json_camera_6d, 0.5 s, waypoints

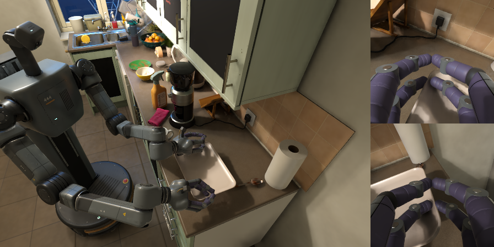R 96 292 831, 90 14 42, 12 83 -55, 0, tips 22 -8 175, 22 9 175, -22 12 176, -22 -9 176. L 87 87 1054, 76 -12 64, 63 34 -69, 0, tips 22 7 175, 22 -10 176, -22 -16 176, -22 6 175. Camera 879, 1 -74 -68
{"right": {"position": [0.096, 0.292, 0.831], "rotation": [0.422, -0.544, -0.725, 0.123, 0.827, -0.549], "gripper": 0.000, "thumb": [0.022, -0.008, 0.175], "index": [0.022, 0.009, 0.175], "middle": [-0.022, 0.012, 0.176], "ring": [-0.022, -0.009, 0.176]}, "left": {"position": [0.087, 0.087, 1.054], "rotation": [0.136, -0.933, -0.334, 0.634, 0.341, -0.694], "gripper": 0.000, "thumb": [0.022, 0.007, 0.175], "index": [0.022, -0.010, 0.176], "middle": [-0.022, -0.016, 0.176], "ring": [-0.022, 0.006, 0.175]}}

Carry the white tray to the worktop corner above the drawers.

{"right": {"position": [0.076, 0.370, 0.818], "rotation": [0.424, -0.544, -0.724, 0.125, 0.827, -0.548], "gripper": 0.000, "thumb": [0.022, -0.006, 0.174], "index": [0.022, 0.006, 0.174], "middle": [-0.022, 0.006, 0.174], "ring": [-0.022, -0.005, 0.174]}, "left": {"position": [0.066, 0.164, 1.041], "rotation": [0.140, -0.933, -0.331, 0.635, 0.341, -0.693], "gripper": 0.000, "thumb": [0.022, 0.004, 0.174], "index": [0.022, -0.007, 0.174], "middle": [-0.022, -0.012, 0.174], "ring": [-0.022, 0.004, 0.173]}}
